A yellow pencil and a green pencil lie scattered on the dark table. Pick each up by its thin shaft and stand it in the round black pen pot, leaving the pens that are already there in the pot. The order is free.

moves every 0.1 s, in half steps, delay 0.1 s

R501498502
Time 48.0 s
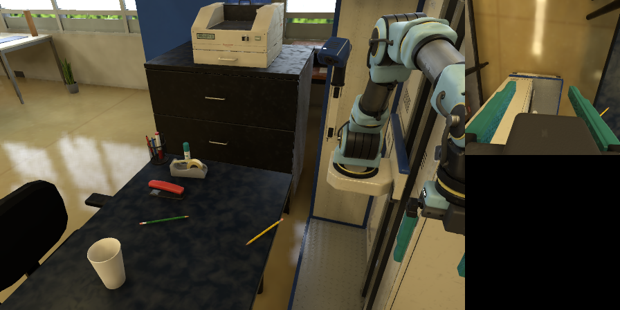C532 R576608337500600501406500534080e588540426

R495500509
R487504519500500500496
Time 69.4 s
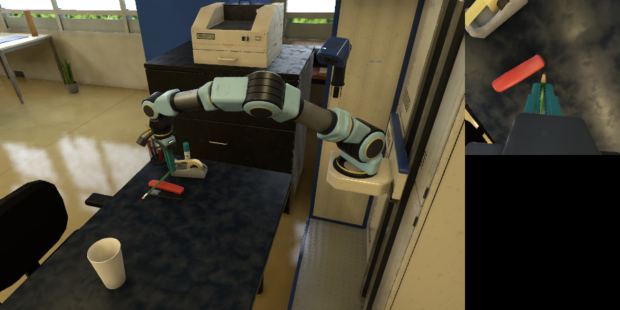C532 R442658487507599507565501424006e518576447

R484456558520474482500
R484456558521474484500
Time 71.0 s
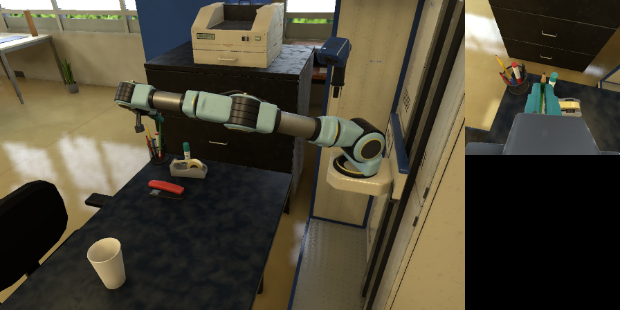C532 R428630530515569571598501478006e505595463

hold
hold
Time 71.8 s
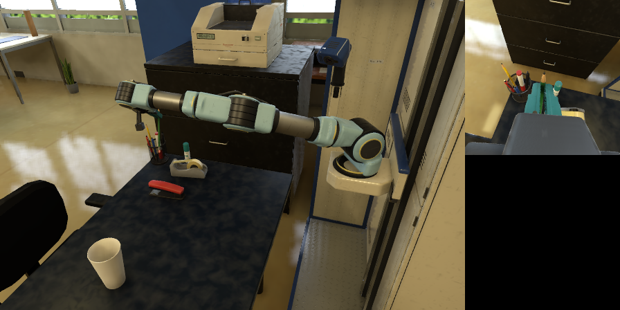C532 R425629536512564576598502483006e504597466

R477478552527480497500e499514478
R479482551526480499500e496516471
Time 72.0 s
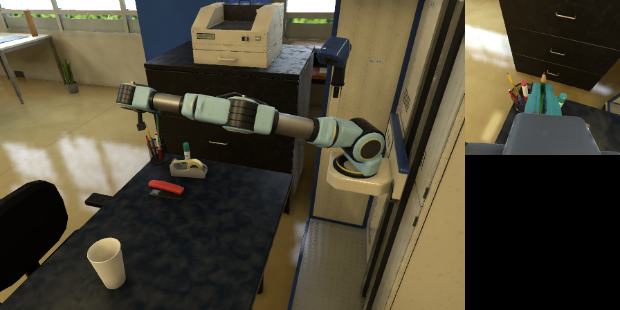C532 R423627542508557582599502489006e504598465

R481488546524482500500e500512471
R486492541522484501500
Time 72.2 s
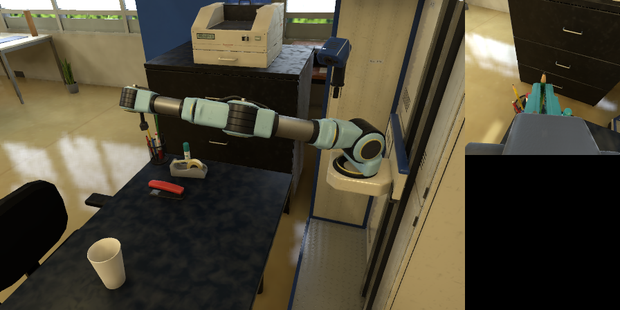C532 R420625547502549587600502496006e504600463

R490504535520484500500
R492518526518486501500
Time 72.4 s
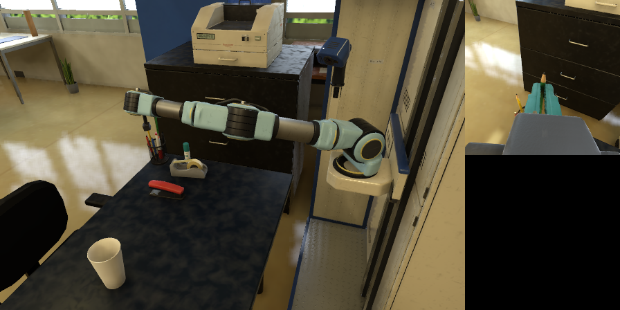C532 R419624551498543590600502501006e504601460

R495532518512492501500
R497542512507496501500
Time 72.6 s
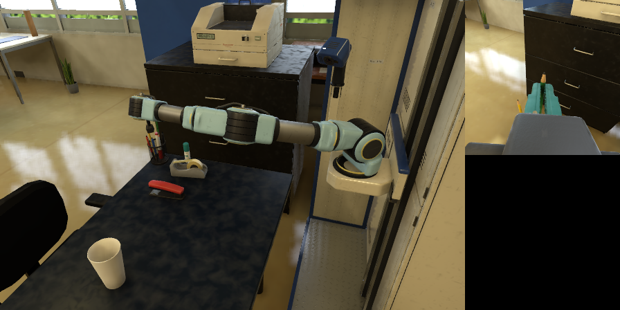C532 R417626555492535593600502508006e503603457

R499548507
R499550503
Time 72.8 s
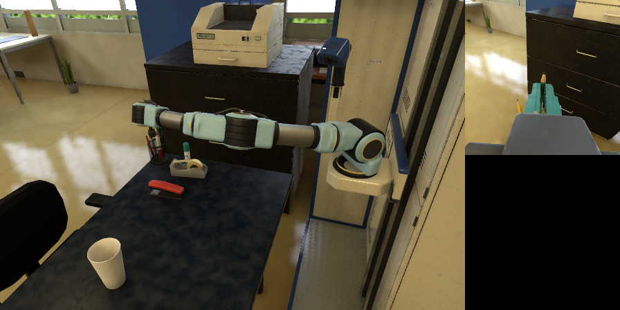C532 R417631557490533594600502509006e503606456

R501552502
R503554501
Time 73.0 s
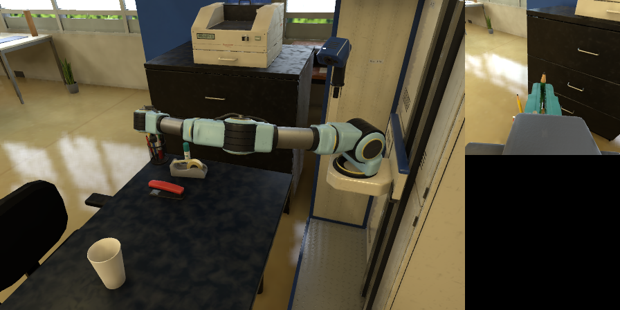C532 R417636557490532594600502510006e502610455

R504556498502500504500
R505554496502500505500
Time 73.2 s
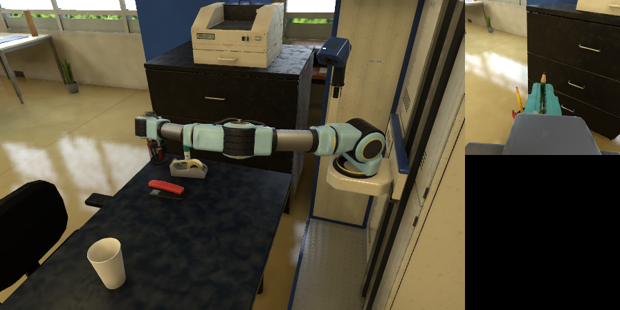C532 R417643557490532594600502510006e502613455

R506550493505500506500
R508544494505500506500
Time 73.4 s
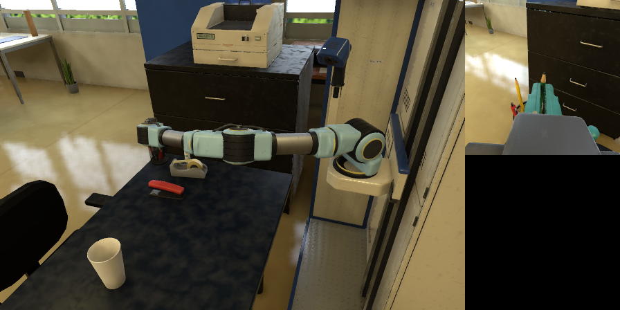C532 R417649557490531595599504510006e502617453

R506536495504500505500
R505530498502500504500
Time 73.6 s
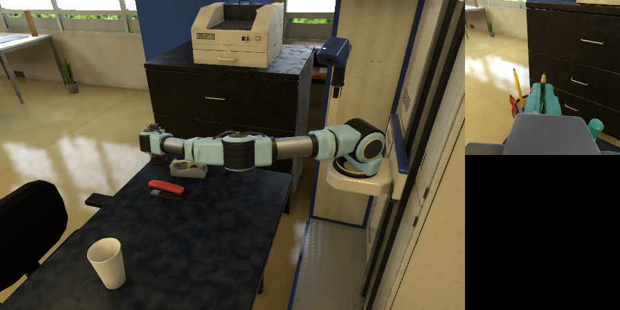C532 R418654556489529595599506510006e502622451

R503526497
R502518499501500502500
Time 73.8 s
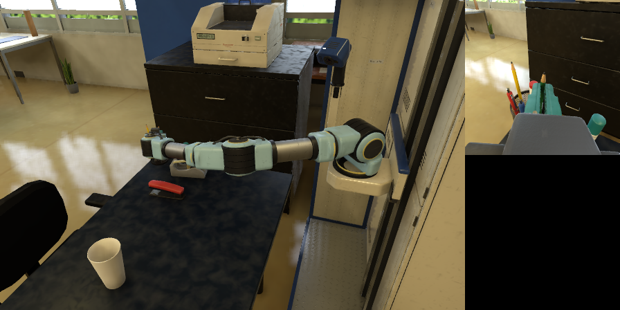C532 R418658556489528595599507510006e502624450

R503510501
hold
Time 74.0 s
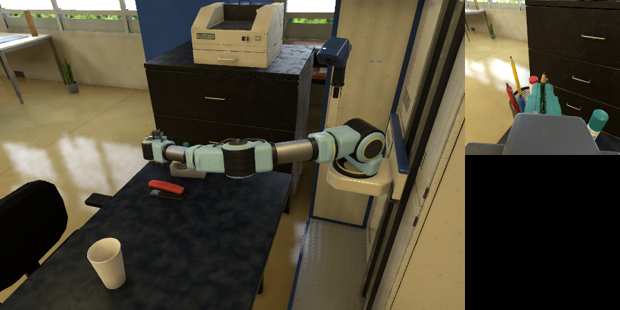C532 R418659556488528595599507510006e502626450

hold
R502500499500500500513
